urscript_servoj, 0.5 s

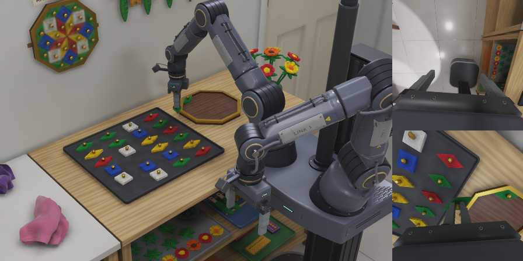R joints 87 31 -4 85 3 44 -43, 69 -683 88, 1 0 -100, -75 -66 -1, 11. L joints -16 20 3 102 -22 66 29, 423 140 280, 0 0 -100, 0 -100 0, 110. Torso joints 532. Base. Camera 1110 868 1189, -49 -67 -55, -81 59 0
servoj([1.5099, 0.5428, -0.0683, 1.4754, 0.0561, 0.7753, -0.7424]) # right
rq_move(229) # right
servoj([-0.2782, 0.3560, 0.0470, 1.7828, -0.3817, 1.1487, 0.5070]) # left
rq_move(0) # left
set_torso([0.532])
set_base([0.000, 0.000, 0.0000])

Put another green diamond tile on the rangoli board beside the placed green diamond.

servoj([1.6967, 0.6644, -0.0034, 1.2877, 0.0682, 0.8400, -1.0902]) # right
rq_move(238) # right
set_base([0.000, 0.000, -0.0001])
